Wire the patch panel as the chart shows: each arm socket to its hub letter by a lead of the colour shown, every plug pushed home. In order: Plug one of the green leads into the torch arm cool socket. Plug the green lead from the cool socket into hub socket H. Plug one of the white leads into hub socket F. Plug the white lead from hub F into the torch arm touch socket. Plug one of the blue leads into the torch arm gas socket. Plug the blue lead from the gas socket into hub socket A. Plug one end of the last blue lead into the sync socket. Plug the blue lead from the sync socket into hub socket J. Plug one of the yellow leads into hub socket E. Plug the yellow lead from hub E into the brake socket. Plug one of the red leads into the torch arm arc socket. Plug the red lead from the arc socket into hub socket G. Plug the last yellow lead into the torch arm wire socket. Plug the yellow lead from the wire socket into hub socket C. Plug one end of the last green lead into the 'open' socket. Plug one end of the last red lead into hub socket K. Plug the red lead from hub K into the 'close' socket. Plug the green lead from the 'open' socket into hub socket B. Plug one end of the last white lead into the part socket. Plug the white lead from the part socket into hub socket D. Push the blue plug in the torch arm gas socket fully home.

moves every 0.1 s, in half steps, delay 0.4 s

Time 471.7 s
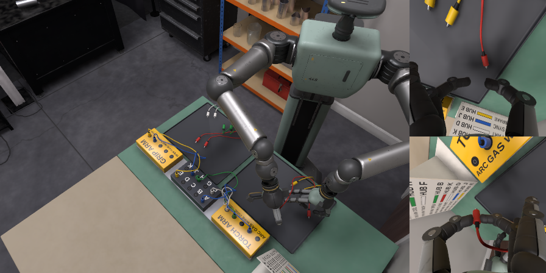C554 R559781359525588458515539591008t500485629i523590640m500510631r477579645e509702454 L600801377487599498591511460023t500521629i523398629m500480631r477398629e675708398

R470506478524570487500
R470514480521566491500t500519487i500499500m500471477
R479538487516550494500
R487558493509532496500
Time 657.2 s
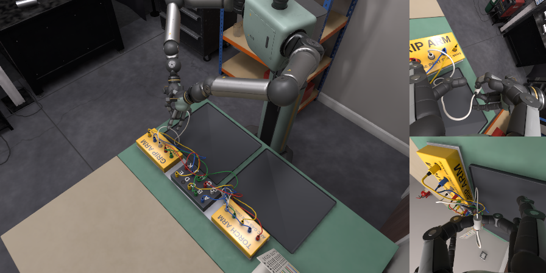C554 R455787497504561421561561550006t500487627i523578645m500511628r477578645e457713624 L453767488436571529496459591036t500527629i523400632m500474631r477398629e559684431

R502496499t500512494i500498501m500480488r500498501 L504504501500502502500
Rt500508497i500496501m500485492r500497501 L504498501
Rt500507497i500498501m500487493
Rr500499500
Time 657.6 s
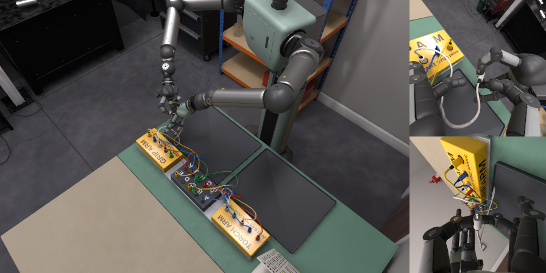C554 R450785492504550414555571544007t500487627i523578645m500511629r477578645e457717624 L453777489434569531505463593036t500527629i523400632m500474631r477398629e557691431

Ri500502499r500501499
L500498500
L500498502
hold
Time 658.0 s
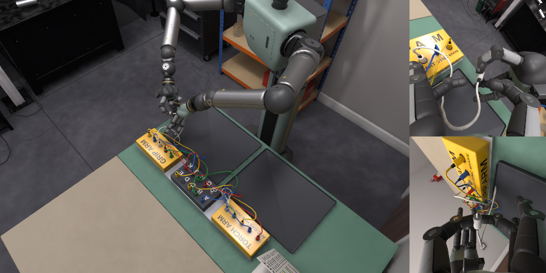C554 R450785492503550413555571543008t500486628i523575646m500511630r477575646e457718624 L453776489434568532506463593036t500527629i523400632m500474631r477398629e558691431

hold
Ri500501500r500502500
hold
L499506504503506503500t500497500i500497497m500503500
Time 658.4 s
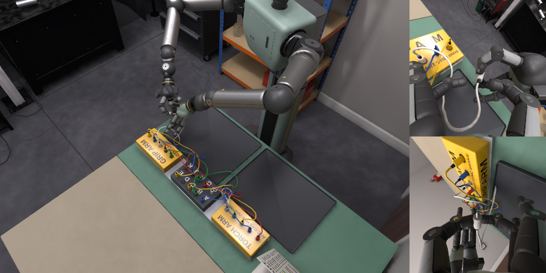C554 R450785492504550413556571543008t500486628i523577645m500511630r477576645e457718624 L453777490434568532506463593036t500527629i523400632m500474631r477398629e557691431

L494518509513520505500t500495500m500505500
L491526510517526506500m500505500
L491524510517526506500i500497497m500505500
L493518511513520505500t500498500m500505500
L498510510t500498500m500505500
Lt500497500m500505500
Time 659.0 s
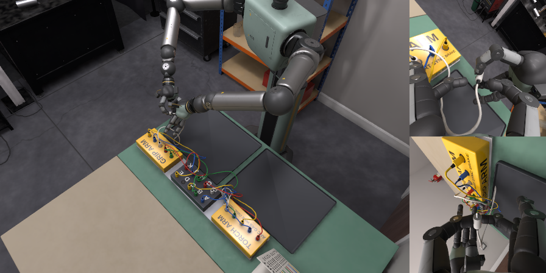C554 R450785492503550413556571543008t500486628i523578645m500511630r477578645e457718624 L452779491436565542515458589030t500525629i523401632m500477630r477398629e557696430

Lt500496500m500505500
Lt500496500m500505500
L500500500t500496500m500505500
Lt500496499m500505500
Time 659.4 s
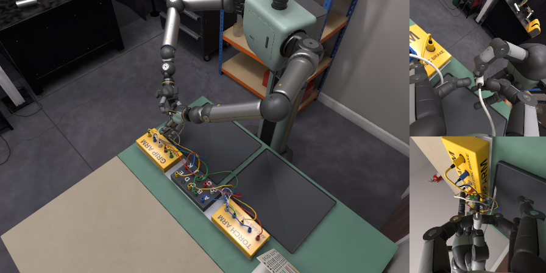C554 R450785492504550413556571543008t500486628i523578645m500511630r477578645e457718624 L450783493440560553526452584022t500522629i523401633m500483630r477398629e556701430

Lt500500499m500505500
Lt500497498m500505497
Lt500489494i500499499m500516489r500502502
Lt500482489i500502502m500525481r500504503
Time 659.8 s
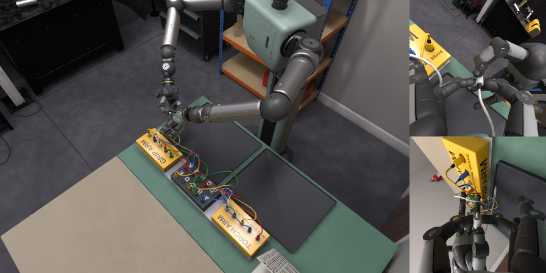C554 R450785492503550413556571543008t500486628i523578645m500511630r477578645e457718624 L450783493440560553526452584012t500518630i523401633m500489631r477398629e556701430

Lt500481488i500505504m500527479r500506505
Li500505504r500506505
Lt500481488i500505504r500506505
Li500504503m500528478r500507505
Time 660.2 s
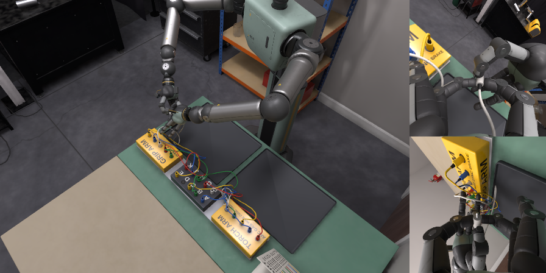C554 R450785492504550413556571543008t500486628i523578645m500511630r477578645e457718624 L450783493440560553526452584008t500517628i523402633m500491630r477399630e556701430

Li500503502r500507504
Lt500481487i500502502r500507504
Lr500507504
hold
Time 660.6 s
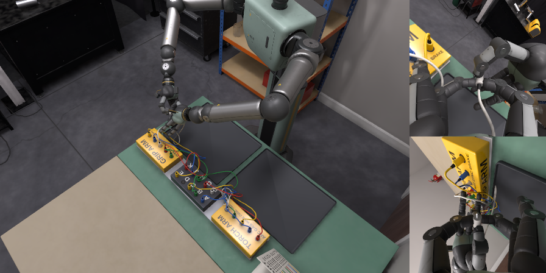C554 R450785492503550413556571543008t500486628i523578645m500511630r477578645e457718624 L450783493440560553526452584008t500516629i523408638m500490630r477406635e556701430

Lm500529477r500505503
Lr500505503
hold
Lr500505503
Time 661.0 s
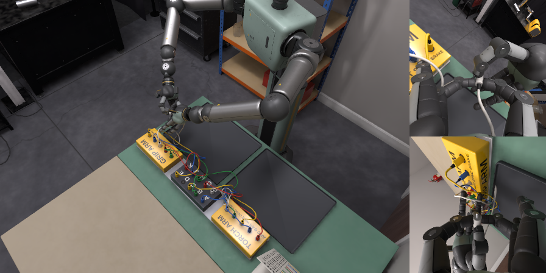C554 R450785492503550413556571543008t500486628i523578645m500511630r477578645e457718624 L450783493440560553526452584008t500516629i523411640m500490631r477414640e556701430

hold
hold
hold
Li500493495r500497498
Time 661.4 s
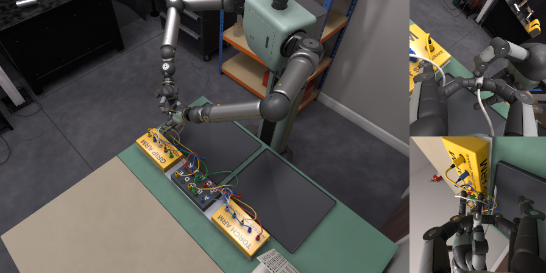C554 R450785492504550413556571543008t500486628i523578645m500511630r477578645e457718624 L450783493440560553526452584008t500516629i523412641m500490631r477419643e556701430

Lr500485491
Li500493495r500482489
Li500494495r500483489
Li500494495r500487490
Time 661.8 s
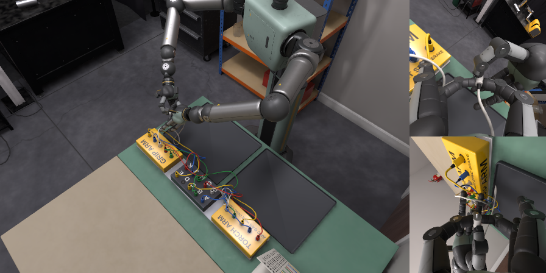C554 R450785492504550413556571543008t500486628i523578645m500511630r477578645e457718624 L450783493440560553526452584008t500516629i523412641m500490631r477422645e556701430

Li500494495r500491493
Li500494495
Li500494495
Li500494494
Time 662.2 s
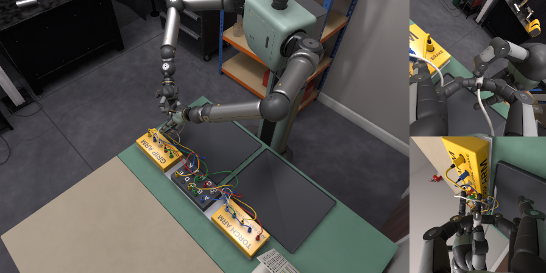C554 R450785492504550413556571543008t500486628i523578645m500511630r477578645e457718624 L450783493440560553526452584008t500516629i523406636m500490631r477403634e556701430

hold
hold
Rt500504498m500493497
Rt500501500m500499500
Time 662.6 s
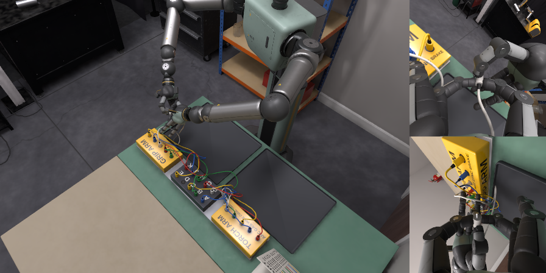C554 R450785492504550413556571543008t500486628i523578645m500511630r477578645e457718624 L450783493440560553526452584008t500516629i523401632m500490631r477396628e556701430

Rt500499500m500501500
hold
Rt500499499
Rt500499499m500500499
Rt500495500i500502499m500505500r500502499
Rt500494501i500513493m500507500r500513493
Ri500516491r500514492
Rt500498501i500515491m500502501r500514492
Ri500512491r500511492
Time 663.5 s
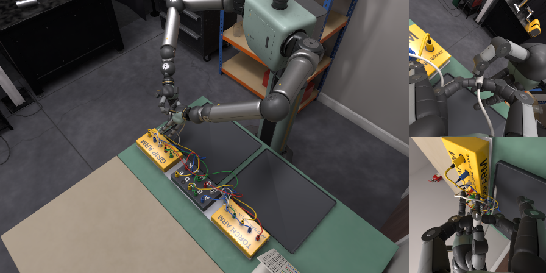C554 R450785492504550413556571543012t500483628i523578645m500513630r477578645e457718624 L450783493440560553526452584008t500516629i523401632m500490631r477396628e556701430

Ri500509493r500510492
Ri500506494r500508494
hold
Ri500501499
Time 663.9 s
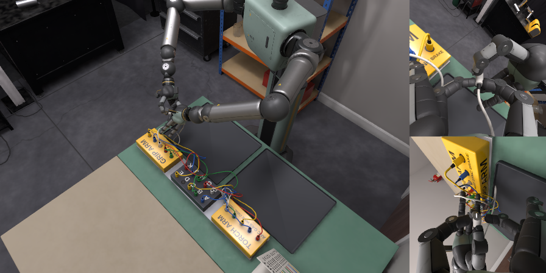C554 R450785492504550413556571543023t500478629i523594636m500519630r477593637e457718624 L450783493440560553526452584008t500516629i523401632m500490631r477396628e556701430

Rr500501499
R501496506i500503498
R499492514i500504496e500490508
R495486530i500502498e502486519 L508494500
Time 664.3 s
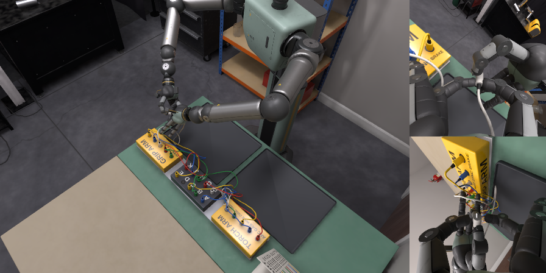C554 R450785492504550413556571543023t500479629i523599632m500519631r477602630e457718624 L450783493440560553526452584008t500516629i523401632m500490631r477396628e556701430

R490480549e507484541 L519488496
R491480547 L523472491503498497500
R496488524 L515448487506492491500
L509444471513480479500
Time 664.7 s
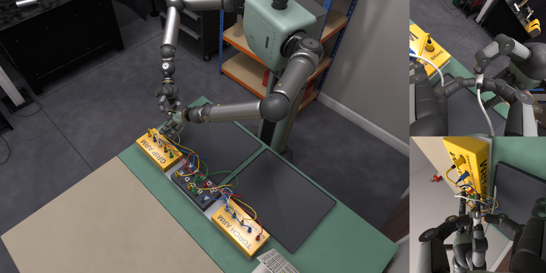C554 R449784494503550413556571543023t500479629i523602630m500519631r477601631e458716627 L450783493440560553526452584008t500516629i523401632m500490631r477396628e556701430

L510466449524464460500
L512482433530454452500e513480497
L514486431531448450500
L516488434528446451500
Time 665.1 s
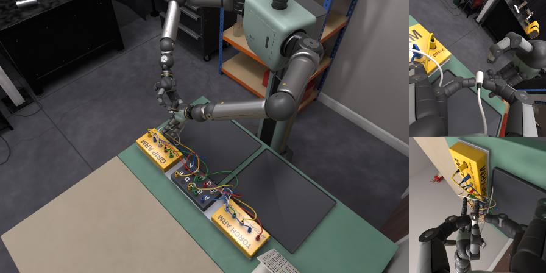C554 R447781502503550413556571543023t500479629i523602629m500519631r477601630e459714633 L454775491440561552519448583008t500516629i523401632m500491631r477396628e562695428

R503498503 L516490434526444453500
L516492432526442453500
L514492433525440455500
L514492431523438456500
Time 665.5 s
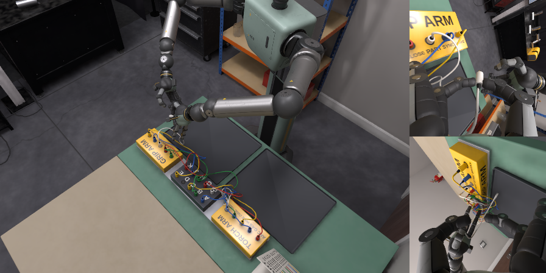C554 R447781501504550413556571543023t500479629i523602629m500519631r477601630e459714633 L456771476446571546470433568008t500516629i523401632m500491631r477396628e566692426

L514492433520438460500
L514494433520434460500
L513498435518434461500e476488513
L514502433515432463500
